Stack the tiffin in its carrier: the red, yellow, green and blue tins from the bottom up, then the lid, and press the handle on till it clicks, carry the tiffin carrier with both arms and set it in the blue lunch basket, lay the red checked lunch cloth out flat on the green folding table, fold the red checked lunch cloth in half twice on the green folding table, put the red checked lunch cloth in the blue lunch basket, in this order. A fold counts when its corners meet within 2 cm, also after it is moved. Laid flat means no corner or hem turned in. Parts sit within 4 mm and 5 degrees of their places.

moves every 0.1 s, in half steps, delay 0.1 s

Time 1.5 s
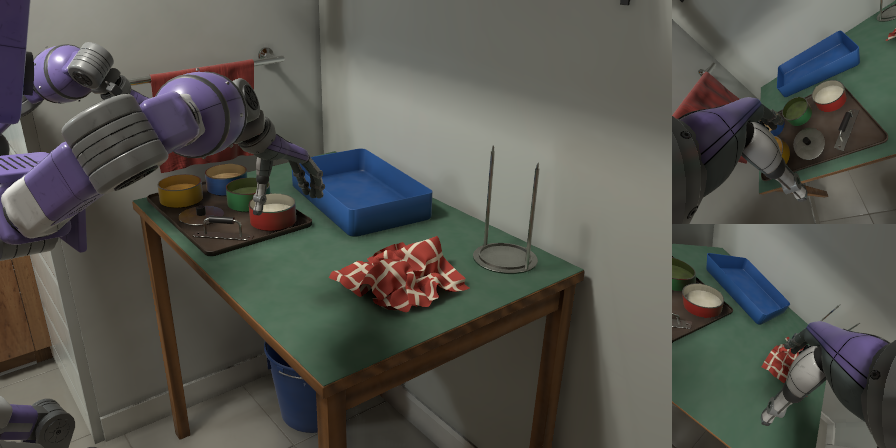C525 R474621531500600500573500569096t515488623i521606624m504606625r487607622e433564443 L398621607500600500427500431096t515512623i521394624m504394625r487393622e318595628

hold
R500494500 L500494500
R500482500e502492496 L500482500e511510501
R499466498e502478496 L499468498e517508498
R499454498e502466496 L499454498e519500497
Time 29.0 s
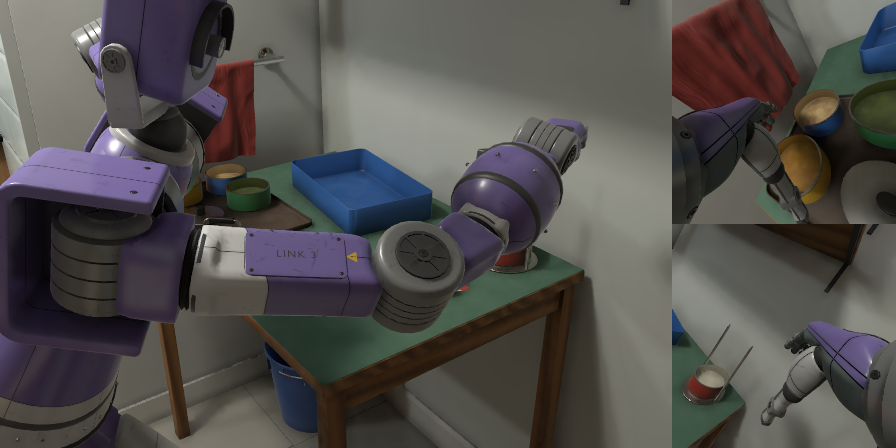C525 R585601506527582550539443572096t515488623i521606624m504606625r487607622e517592409 L401648647503599512480512403096t512530614i524370610m504380623r486382617e396557561

L494538502
L495552504
L498556501
L500548500
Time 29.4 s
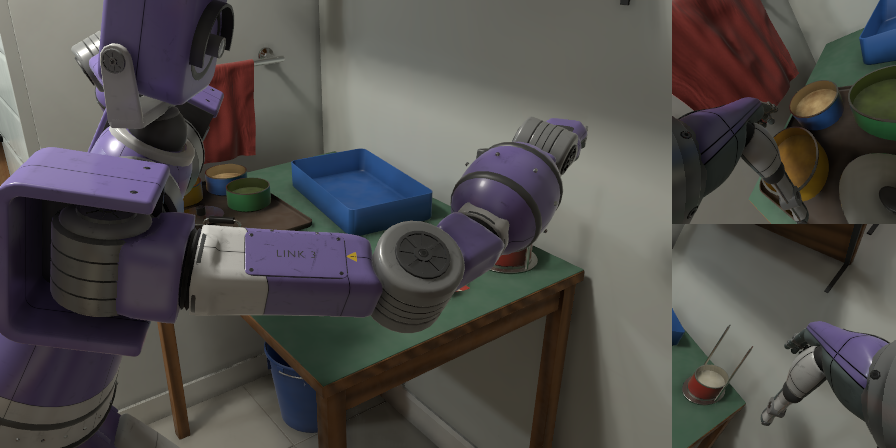C525 R585601506527582550539443572096t515488623i521606624m504606625r487607622e517592409 L400658648503599512480512403096t512530614i524370610m504380623r486382617e394566563

L499534498
L497516500
hold
L500500500
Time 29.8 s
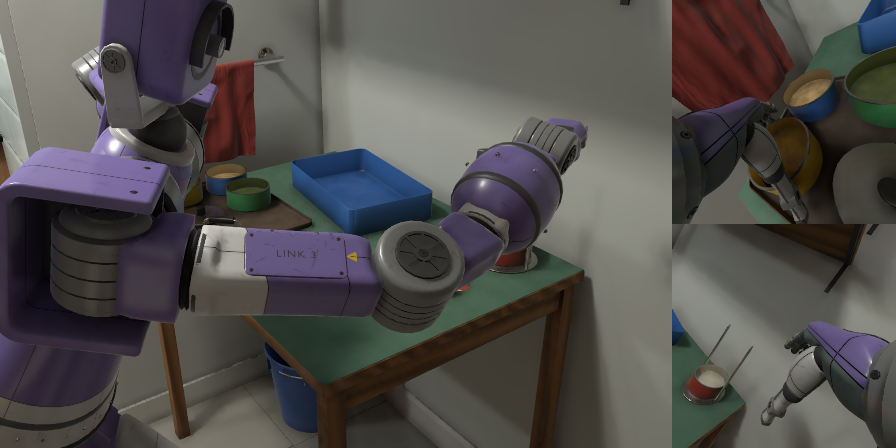C525 R585601506527582550539443572096t515488623i521606624m504606625r487607622e517592409 L400662648503599512480512403096t512530614i524370610m504380623r486382617e393570563

hold
Lt504499501m500509502r501507503
Lt504492505m500519504r501516505
Lt503482509m500525505r500520506
Lt500473509m500521502r500516503
Lt497467506m500517500r500512501
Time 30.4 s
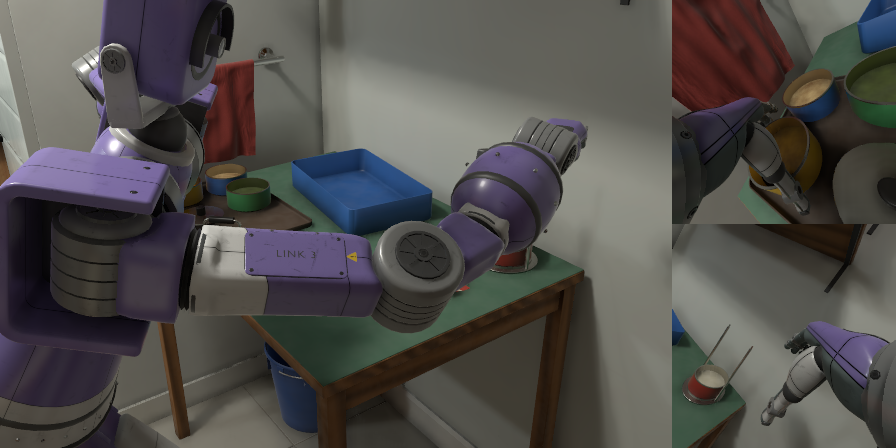C525 R585601506527582550539443572096t515488623i521606624m504606625r487607622e517592409 L400662648503599512480512403096t516521620i524370610m503396627r487399623e393570563

Lt494466504m501523500r501511500
Lt492465500r501513500
Lt491469500
Lt494469501
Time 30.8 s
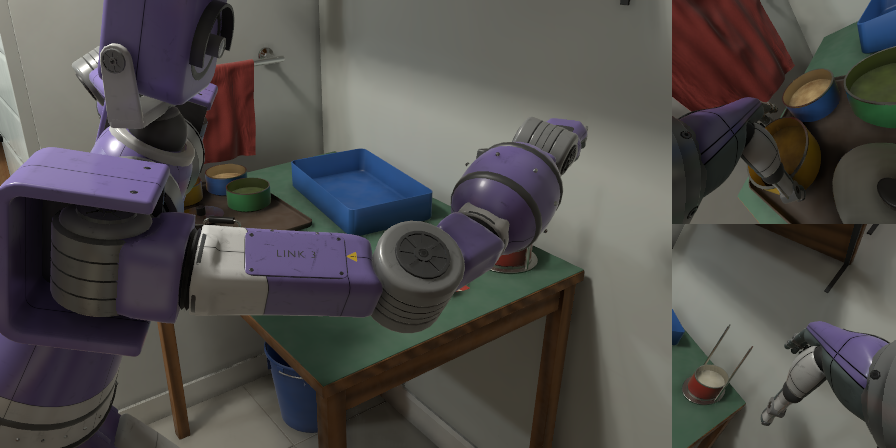C525 R585601506527582550539443572096t515488623i521606624m504606625r487607622e517592409 L400662648503599512480512403096t512511621i524370610m503396627r486399622e394570563

Lt496471501
Lr502515502
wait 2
L502480499
L502456499
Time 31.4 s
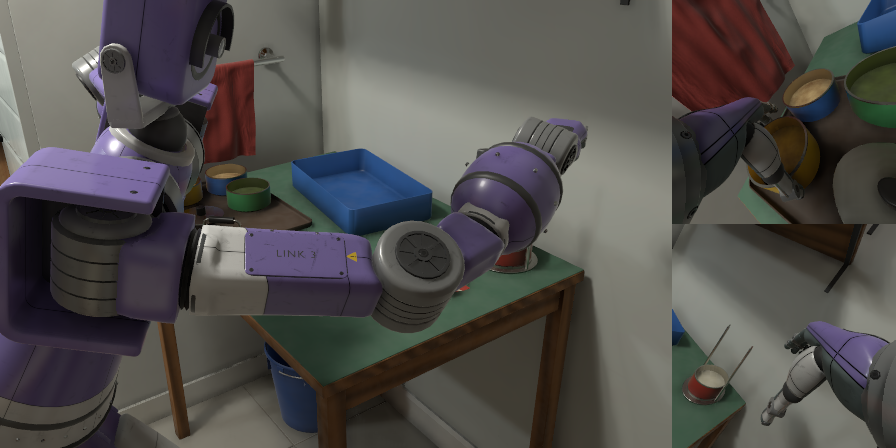C525 R585601506527582550539443572096t515488623i521606624m504606625r487607622e517592409 L400662648503599512480512403096t513510622i524370610m503394626r486398622e394569563

L507426496
L523412487500502500500
L554430468500508500500
L582462451500514500500
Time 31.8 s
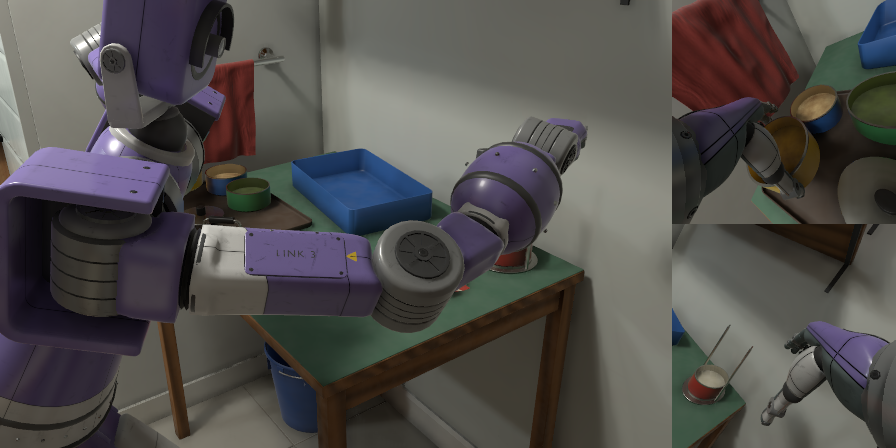C525 R585601506527582550539443572096t515488623i521606624m504606625r487607622e517592409 L403647646502599512479512403096t514509622i524370610m503394626r486397622e395554560

L600486441500516500500
L599494440500516500500
L599496440499516498500
L599496440499516498500
